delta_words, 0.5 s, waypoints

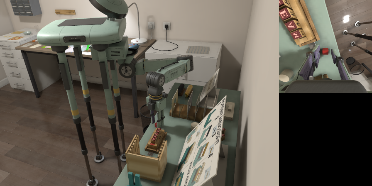R 46 725 946, 0 100 0, -73 0 68, 36. Base. Camera 760, -3 50 87, 100 6 0

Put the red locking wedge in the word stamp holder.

R right 0 close 21 B500500500
